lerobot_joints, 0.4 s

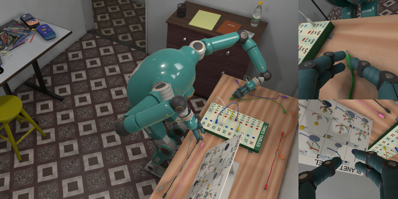R joints 147 131 -77 123 117 -93 -90, 368 -397 1079, 46 21 -87, -49 87 -5, 22, tips 0 -20 145, 12 19 146, -12 19 146. L joints 109 78 -110 87 -23 84 107, 398 248 789, -59 -60 -53, -38 79 -48, 6, tips 0 11 143, 12 -12 145, -12 -12 145. Torso joints 357. Base. Camera 558 -1257 2193, -33 61 -72, 88 48 0
{"right_j1.pos": 146.9, "right_j2.pos": 131.0, "right_j3.pos": -76.6, "right_j4.pos": 123.2, "right_j5.pos": 117.4, "right_j6.pos": -93.0, "right_j7.pos": -89.9, "right_grip.pos": 17, "right_thumb_x.pos": 0.0, "right_thumb_y.pos": -20.0, "right_thumb_z.pos": 145.5, "right_index_x.pos": 11.5, "right_index_y.pos": 18.6, "right_index_z.pos": 146.4, "right_middle_x.pos": -11.5, "right_middle_y.pos": 19.0, "right_middle_z.pos": 146.2, "left_j1.pos": 109.1, "left_j2.pos": 78.5, "left_j3.pos": -109.8, "left_j4.pos": 87.1, "left_j5.pos": -23.4, "left_j6.pos": 83.6, "left_j7.pos": 107.3, "left_grip.pos": 5, "left_thumb_x.pos": 0.0, "left_thumb_y.pos": 11.1, "left_thumb_z.pos": 143.3, "left_index_x.pos": 11.5, "left_index_y.pos": -12.1, "left_index_z.pos": 145.3, "left_middle_x.pos": -11.5, "left_middle_y.pos": -12.4, "left_middle_z.pos": 144.8, "t1.pos": 356.9, "forward.pos": 0.0, "left.pos": 0.0, "turn_left.pos": 0.0}

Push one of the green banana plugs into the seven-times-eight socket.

{"right_j1.pos": 146.9, "right_j2.pos": 130.9, "right_j3.pos": -76.7, "right_j4.pos": 123.2, "right_j5.pos": 117.4, "right_j6.pos": -93.0, "right_j7.pos": -89.9, "right_grip.pos": 17, "right_thumb_x.pos": 0.0, "right_thumb_y.pos": -19.2, "right_thumb_z.pos": 145.5, "right_index_x.pos": 11.5, "right_index_y.pos": 18.7, "right_index_z.pos": 146.3, "right_middle_x.pos": -11.5, "right_middle_y.pos": 19.8, "right_middle_z.pos": 146.7, "left_j1.pos": 107.2, "left_j2.pos": 77.3, "left_j3.pos": -109.9, "left_j4.pos": 86.4, "left_j5.pos": -23.6, "left_j6.pos": 82.2, "left_j7.pos": 106.0, "left_grip.pos": 1, "left_thumb_x.pos": 0.0, "left_thumb_y.pos": 8.5, "left_thumb_z.pos": 144.9, "left_index_x.pos": 11.5, "left_index_y.pos": -7.4, "left_index_z.pos": 146.5, "left_middle_x.pos": -11.5, "left_middle_y.pos": -9.4, "left_middle_z.pos": 146.3, "t1.pos": 356.9, "forward.pos": 0.1, "left.pos": 0.1, "turn_left.pos": 0.0}
